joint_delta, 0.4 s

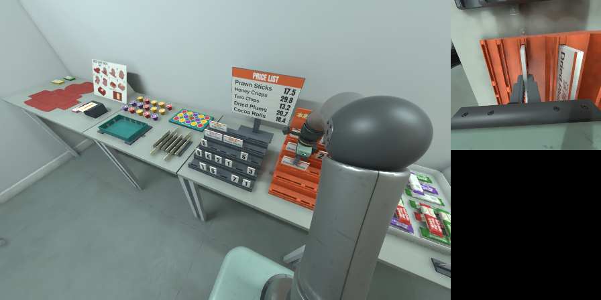R joints -27 25 -24 103 12 54 -92, 532 71 147, 0 0 -100, 100 1 0, 5. Torso joints 532. Base. Camera 5 183 684, 62 29 -73, 42 -91 0

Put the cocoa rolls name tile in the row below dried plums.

R500501500501501498500517 B500500500
